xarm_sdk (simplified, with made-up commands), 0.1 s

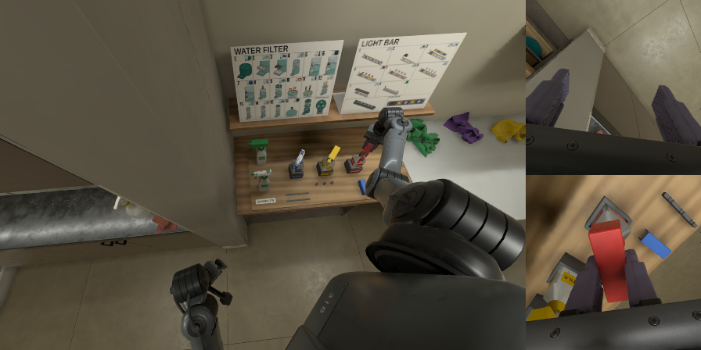R 142 -791 1084, -8 -1 -100, -99 -8 8, 28. L 310 91 1148, 0 0 -100, 0 100 0, 94. Base. Head -50 65. Camera 199 -47 1886, 28 -33 -90, -77 -64 0
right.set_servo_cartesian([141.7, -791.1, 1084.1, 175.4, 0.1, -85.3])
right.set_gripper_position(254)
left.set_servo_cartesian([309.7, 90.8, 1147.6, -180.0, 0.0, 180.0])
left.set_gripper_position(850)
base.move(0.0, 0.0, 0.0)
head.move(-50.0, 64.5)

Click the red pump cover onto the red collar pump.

right.set_servo_cartesian([142.6, -789.2, 1078.2, 173.2, -0.2, -85.4])
right.set_gripper_position(0)
